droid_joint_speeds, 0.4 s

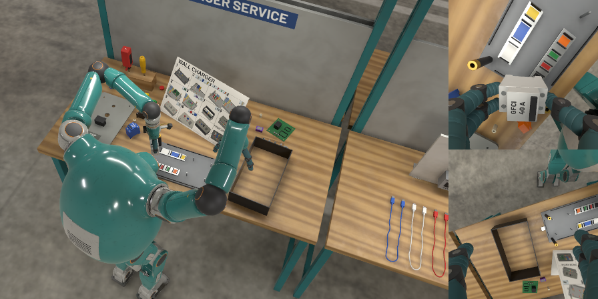R joints 26 147 4 105 -31 95 109, 282 -338 420, 0 0 -100, 0 100 0, 126, tips 0 -75 146, 12 74 147, -12 74 147. L joints 95 50 -73 129 -85 87 -34, 305 71 133, 0 0 -100, -70 -72 0, 51, tips 0 34 145, 12 -34 146, -12 -34 146. Torso joints 478. Base. Camera -547 -723 1737, 52 27 -81, 55 -83 8

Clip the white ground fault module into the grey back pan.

[0.01, 0.00, -0.01, 0.00, 0.00, 0.00, 0.00, 0.00, 0.000, 0.000, 0.000, 0.000, 0.000, 0.000, 0.000, 0.000, 0.000, -0.16, -0.14, -0.09, -0.47, -0.22, -0.06, -1.46, 0.72, 0.000, 0.000, 0.000, 0.000, 0.000, 0.000, 0.000, 0.000, 0.000, 0.000, 0.000, 0.000, 0.000]
